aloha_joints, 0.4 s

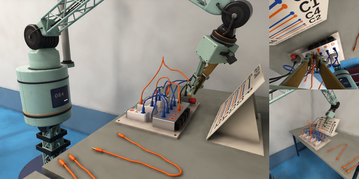R joints -2 59 63 13 82 -149, 898 102 968, -40 20 -89, -54 -84 5, 11. Torso joints 155. Base. Camera 1077 -735 1208, -48 83 -29, 87 50 0
[-0.034, 1.030, 1.093, 0.220, 1.436, -2.595, 0.06, 0.155, 0.000, 0.000, 0.000]

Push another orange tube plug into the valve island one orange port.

[-0.050, 1.049, 1.179, 0.284, 1.391, -2.711, 0.00, 0.155, 0.000, 0.000, 0.000]
